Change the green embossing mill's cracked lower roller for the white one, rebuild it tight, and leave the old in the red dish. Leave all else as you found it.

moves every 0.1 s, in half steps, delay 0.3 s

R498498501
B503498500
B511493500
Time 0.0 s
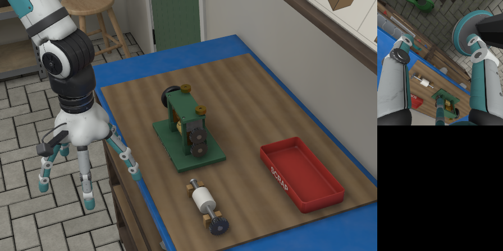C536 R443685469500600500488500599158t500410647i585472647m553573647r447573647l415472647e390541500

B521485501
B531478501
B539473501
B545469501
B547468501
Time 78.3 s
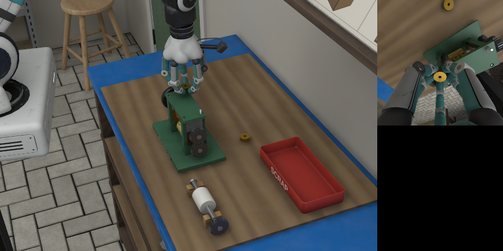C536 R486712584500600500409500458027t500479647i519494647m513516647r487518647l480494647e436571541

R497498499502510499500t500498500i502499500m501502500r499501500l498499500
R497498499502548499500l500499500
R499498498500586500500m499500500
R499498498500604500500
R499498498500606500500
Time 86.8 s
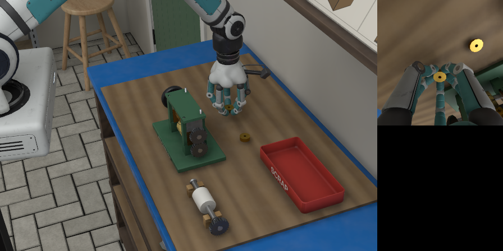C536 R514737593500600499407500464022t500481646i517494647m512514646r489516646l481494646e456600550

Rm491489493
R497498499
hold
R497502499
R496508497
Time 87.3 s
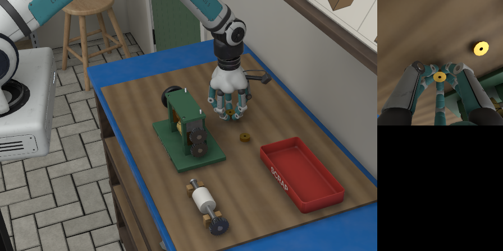C536 R514740593500600500407500464022t500481646i517494647m511515647r489516646l481494646e458603551

R496512497
R497510499
R497508499t500505498i493503497m495494497r505495497l507501497
R498506496t500499500i499500500m500499500r500499500l501500500
R498504496i501500500m500501500r500501500l499500500
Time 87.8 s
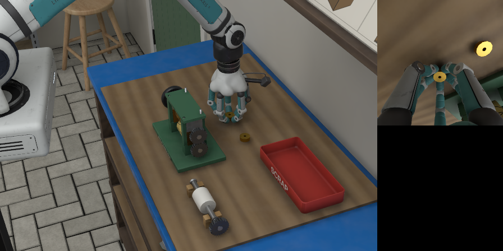C536 R514743593500600500407500464022t500481646i517494647m511515647r489516646l481494646e458605551

Rm501501500
Rt500500499i501499500r500501499l500500499
Rt500499499i502499500m501502500l500500499
Rt500495499i506498500m504505500r498504499l496498499
Rt500493500i511496500m506508500r497506500l494498500
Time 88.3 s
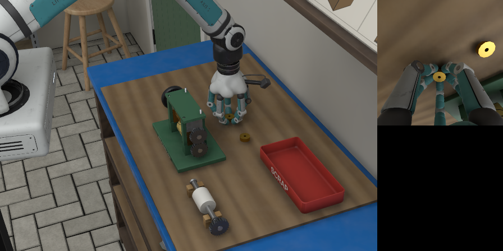C536 R514744593500600500407500464025t500479646i518494647m511516647r487517647l479493646e458606552

Rt500495501i512496501m507509501r496506501l493498501
Ri511497501m506508501r498503501l496499501
Rm504506501r498502501l497499501
Ri501500501m501501501r499501501l500500501
Rt500504499i494502498m496495498r503495498l505502498
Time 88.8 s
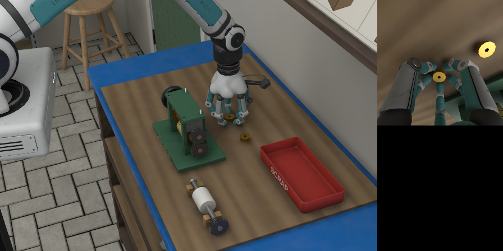C536 R514744593500600500407500464038t500473646i526491646m516522646r484522646l473492646e458606552

Rt500509496i486505494m491488494r508489494l513504494
Rt500498500i498501500m499499500r499501500l500500501
Rm502502502r497504502
Rt500493504i506498504r495507504
R499488498t500495503i502499502r498503502l495498502
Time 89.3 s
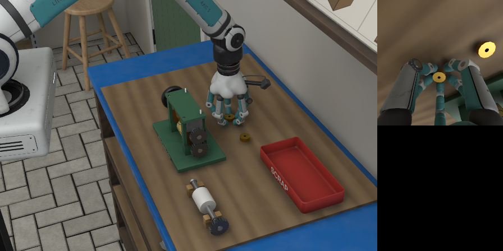C536 R514744593500600500407500464026t500479644i521493643m513518643r488516643l480494643e458606552

R499478498t500496502i501499501l495498501
R499466498t500499500l498499500
R497458499t500501499l500500499
R499460498t500502499l501500500
R499470498
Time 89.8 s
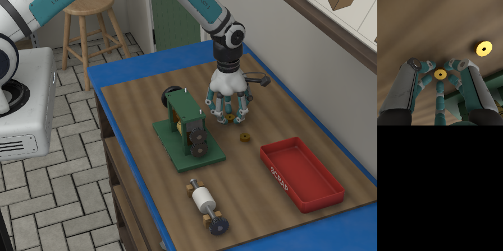C536 R514742593500600500407500464040t500470648i526491647m516522646r484522647l473491647e458604551

R498482496
hold
hold
hold
Rt500499500i502500500m501502501r499501500l499500501
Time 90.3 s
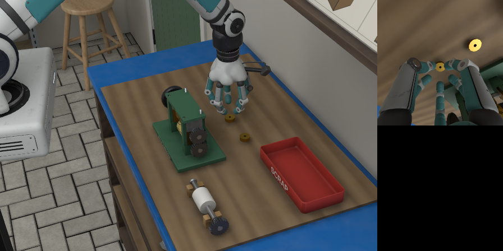C536 R514734593500600500407500464039t500472647i526491647m516522646r484522647l474491647e456599550

Rt500488504i516495505m507511504r493510503l484495505
Rt500471506i542487505m517524505r481527506l458487504
Rt500455504i563479495m528538503r476533504l436479494
Rt500456498i562480484m525534499r476533499l438480485
Rt500467494i547485478m519526496r481526495l453485479
Rt500483495m512517495r486519494l475492484
Rt500491497i514495489l487496490
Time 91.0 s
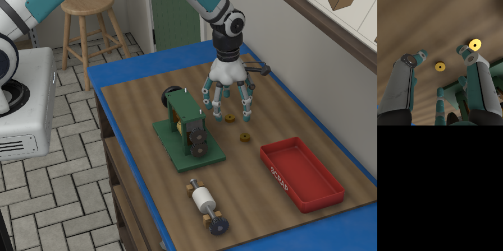C536 R514734593500600500407500464110t500435653i575476651m537551652r464550653l425476650e456599550

Rl494498494
Ri503499498
R499492498t500506500i501500499m499498500r501498500
R497478499500502500500t500510500m497495500r503495500
R496458497500504500500t500512500m495493500r505493500
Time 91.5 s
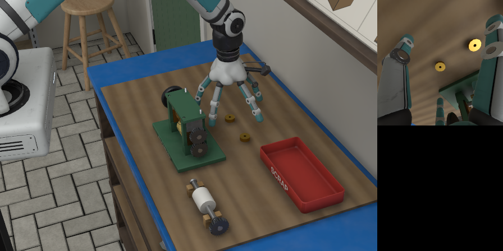C536 R514734593500600500407500464158t500410647i612463630m553573647r447573647l389464630e456599550

R495438494500512500500t500510499m494492499r506492499
R491422491500524500500t500507499m494492499r506492499
R484412486500546500500t500505500i501500500m494492500r506492500
R478410482500568500500t500504500m494492500r506491500
R472420476500586500500t500505500m494492500r507491500
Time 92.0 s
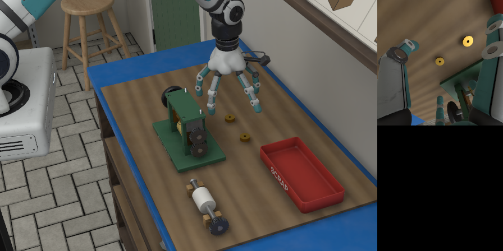C536 R513724592500600500405500470140t500424647i612464629m546563647r454564647l388464629e453593548

R469436473500598500500t500506500m494491500r507491500
R468452471501602502500t500507500m494492500r503496500
R466464472501604502500t500508500m497496500r503496500
R466474472498604501500t500508500m498497500r502497500
R466480472498604501500t500498500m498498500r503497500
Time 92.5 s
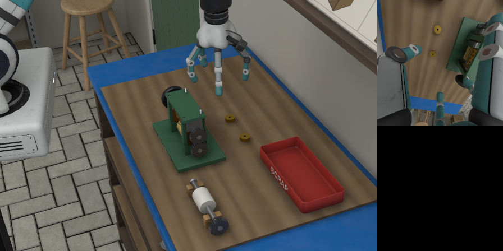C536 R507704587501600500410501543114t500432647i613463629m537551647r463551646l388464629e444577541

R468488471500604500500t500496500m500500499r500499500
R467492470500604500500t500499500m500499500r500499500
R465498471501604502500t500505500
R466502472501604502500
R468506471500604500500m498498500r502497500
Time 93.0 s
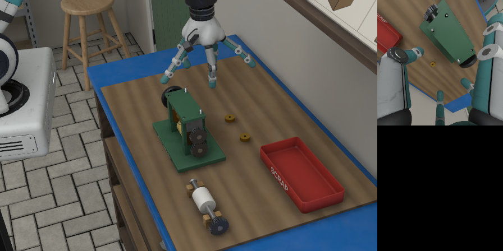C536 R498698580501600500485500599106t500435647i613464629m534547646r465548646l388464629e436569535

R468512471500604500500t500501500m500501500r501500500
R468518471500600500500t500501500m500501500l500500501
R472524476500588500500
R480522483500560500500
R488518490500532500500l501500500
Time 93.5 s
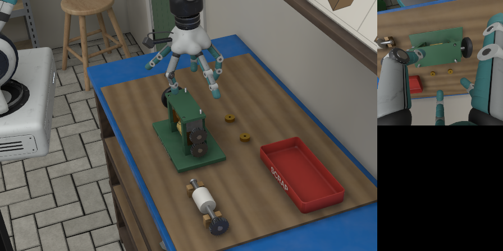C536 R489701573500600500574500568101t500440647i613464629m534547647r466546646l388464629e432564531

R495508494500514500500
Rl499500499
Rl498499498
R497498499
Rl497499497
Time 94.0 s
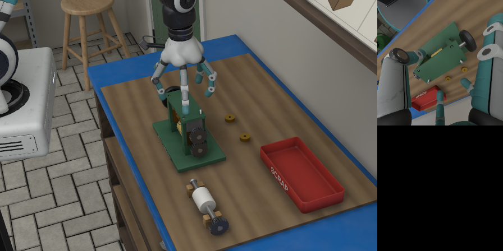C536 R486705570500600500594500534101t500441647i613464629m534547647r466547646l390464632e432565531

Rl497499497
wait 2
R498506496501498502500t500502500m499498500r501498500
R498516496t500506500m497495500r503495500l498500498
R498520496500498500500t500509500m495493500r505492500
R498520496t500505500m497496500r503496500
R498520496t500505500m497496500r503496500
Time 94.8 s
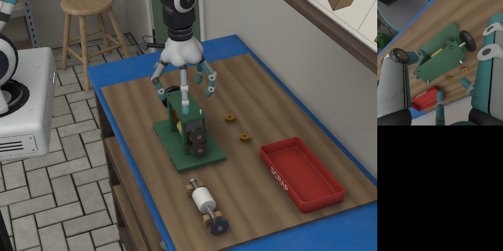C536 R486706570500600500594500535101t500441647i613464629m534547647r466547646l389464631e433565532

R498522496
R499518498t500512497i498500502m493491498r506492498l499499499
R499516498t500502500i499500500m498498500r501499500l497499497
R499512498t500508498i499500501m495494498r504494499l498499498
R496510497t500496501i501500499m502502501r498502501l497499497
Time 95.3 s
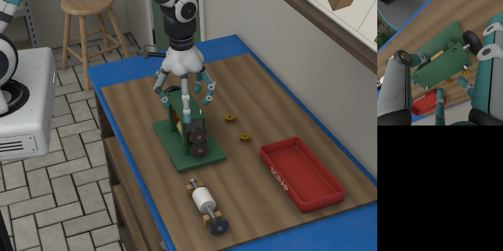C536 R486712569500600500594500535084t500450647i613464629m530540647r471540646l390465632e436568534

hold
Rr498503501
R499498498i502499498m501502500
Rt500503500i502499498m497497500r502497500l498499498
Rt500504500m497496500r503496500
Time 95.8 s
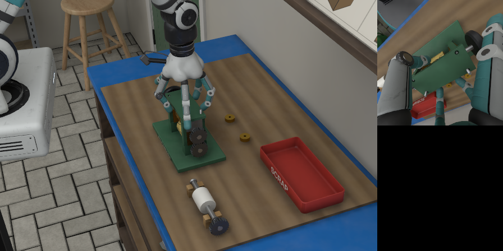C536 R486716569500600500594500535075t500455646i612464630m527537646r473537646l389464631e438570535

Rt500504500m497496500r503496500
Rt500504500m497496500r503496500
Rt500504500m497496500r503496500
Rt500504500m497496500r503496500
Rt500504500m500499500r500501500
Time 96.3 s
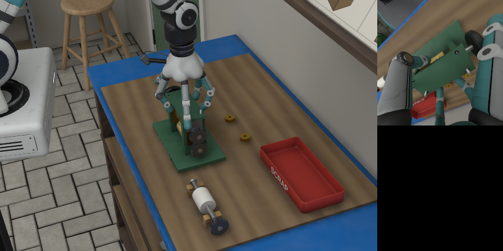C536 R486716570500600500594500535070t500457646i613463629m525535647r475535647l388463630e438570535

Rt500504499m497496499r503496499
Rt500514495i497501502m492488495r508488495l502501502
Rt500523490i494502505m486480491r513480491l505502505
Rt500526488i494502505m486479489r514479490l508503507
Rt500526488i494502505m488479490r512479491l508502506
Rt500526488i494502505m491479491r510479491l506502505
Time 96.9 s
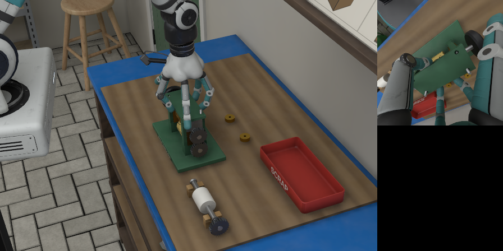C536 R486716570500600500594500535062t500461646i612464630m522532647r478532647l388463630e438570535

Ri494502505r508479491l506502505
Ri494502504m493478491r508479492l506502504
R499490498i494502504r507479492l503501502
R499474498t500527488i495502503l502501501
R499460498i494502503m494478492l503501502
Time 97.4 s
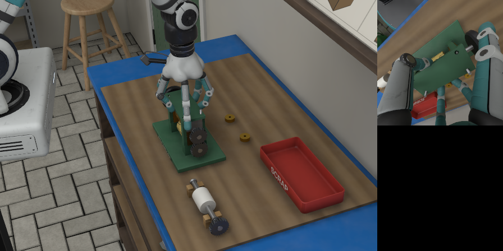C536 R486716570500600500594500535057t500462646i603467637m518531646r481531645l397467638e438570535

R502452499t500526488m494477491r506478491
R513452503i495502503l504501502
R527462509i495502502m494477491l502500501
R543480514
R562496520t500527488m495477491r505478491l502501501
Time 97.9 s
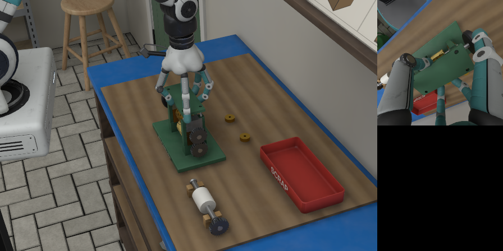C536 R486710570500600500594500535057t500462646i594470643m519530646r481530646l403469642e435567533

R575514525
R581534528m496477491r504478492
R579552527
R571564525r503478492l502500501
R555572519
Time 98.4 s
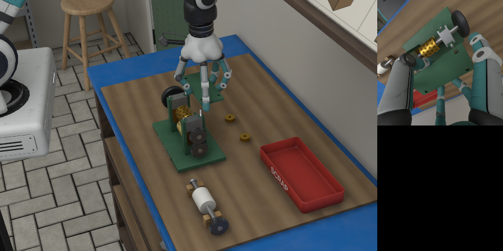C536 R500707575500600500594500535057t500461646i589471645m519530646r481530646l407470644e440571535

R539576514501502497500m497477492
R524570508
R513560504m498477492r502478492
R504546500
R499532498
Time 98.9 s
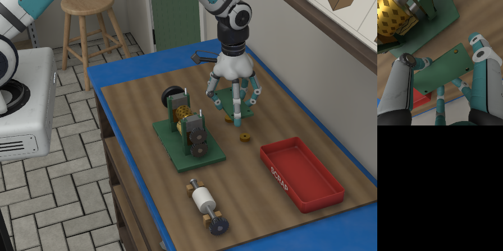C536 R517726581499600499594501535057t500461646i589471645m519529646r481529646l409470645e456591542

R499516498r501478492
hold
R499496498
Rt500528487m499477492r500478493
hold
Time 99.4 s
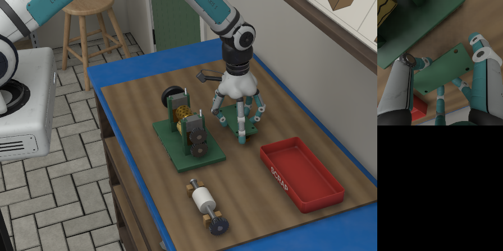C536 R519738582500600500594500534057t500461646i589471645m520529646r480529646l409470645e460600545

R499500498
R499508498501500502500
R500510500m501477492r499478492
R500508500
R499508498t500515495m498489497r502490497
R499506498t500501500m499500500r501500500
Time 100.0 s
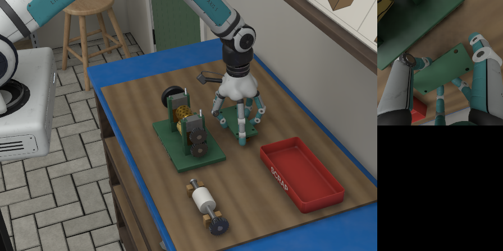C536 R520740582500600500594500534057t500460646i589471645m520529646r480529646l409470645e461602545

R499502498t500499500m500501500r500501500
Rm501501500r499501500
Rr498500500
Rt500500499i502499499m502501500r498501500l499500499
Rt500496500i503499499m504504500r495504500l497499499
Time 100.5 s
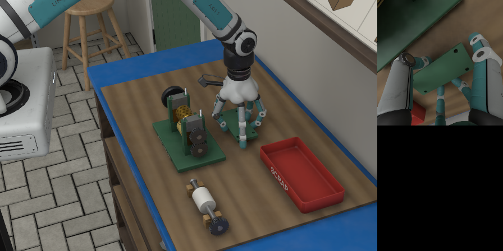C536 R520742582499600500594500534060t500458647i589471645m519530646r480530646l409470645e462604546

Rt500491500i511496494m509510500r492509500l488496493
Ri513496492m507508500l485495490
Rt500496500i513496492m505505500r496505500l487496490
Rt500501500i511496492l491498493
Ri508497494l493498494
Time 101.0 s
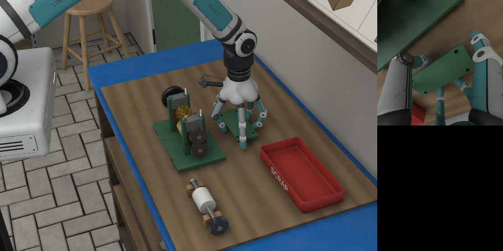C536 R520743582499600500594501534071t500454646i593470643m524535646r475534646l404468642e462604546

Ri507497494l495499496
Ri505498496l497499497
Ri504499497
hold
hold
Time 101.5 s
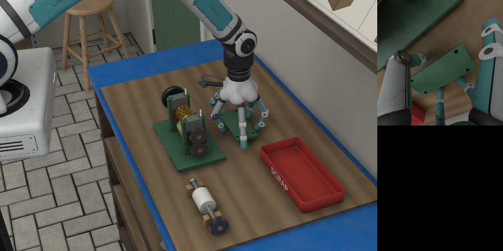C536 R520743582499600500594501534082t500451646i609464632m529540646r472539646l389464631e462604546

R498482496t500503500m498497500r502498500
R498464496t500507500m496495500r504495500
R495446498500496500500t500509500m494492500r506492500
R486432498498488501500t500501500m500499500r500499500
R475418499500472500500t500507498i498500501m496494499r504495499l502501502
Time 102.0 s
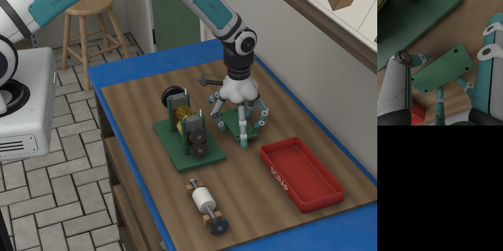C536 R520740582500600500594500534079t500453646i613463629m528538646r472539646l387463629e461603545

R459412498500454500500t500501500i499500500m500499500r500499500l500499500
R439414499500434500500t500504500i500500499m497497500r502497500l500500499
R425422498500418500500t500502501m498497501r502497501
R414436499500408500500t500503500i501500500m498498500r502498500l501500500
R410448499500402500500t500513495i499500501m493490496r507490496l501500501
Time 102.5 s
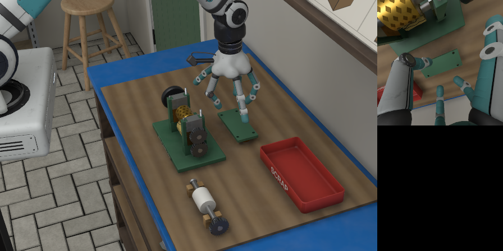C536 R513720582500600500581500558064t500461646i611464630m523532646r476532646l387463629e454588542

R412464499499402503500t500501500i500500501m500499500r501499500l497499497
R420476498499408503500t500506498i497501502m496494498r504495498l497499498
R432490498500424500500t500494503i501500499m503504502r497504502l496499496
R445500498500440500500
R463510498501460502500
